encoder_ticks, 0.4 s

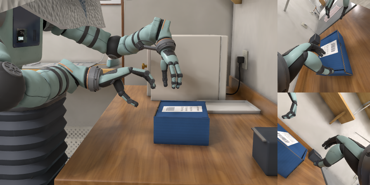R joints 41 50 -71 133 -3 -106 123, 450 -131 139, 75 0 -67, 67 0 75, 53, tips 12 7 104, 18 72 105, 4 72 105. L joints 53 43 -40 98 94 -78 12, 513 85 133, 4 -6 -100, -47 88 -7, 54, tips 13 -6 104, 18 -72 105, 4 -73 105. Torso joints 298. Base. Camera 547 -1027 298, -12 98 -17, 99 12 0
2517,2614,1238,3563,2018,843,3446,53,12,7,104,18,72,105,4,72,105,2656,2532,1598,3165,3114,1164,2181,54,13,-6,104,18,-72,105,4,-73,105,298,0,0,2048

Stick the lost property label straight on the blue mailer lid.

2517,2614,1238,3562,2018,843,3446,53,13,7,104,18,72,105,3,72,105,2595,2659,1654,3261,3110,1186,2273,54,13,-6,104,18,-73,105,4,-73,105,298,0,0,2048
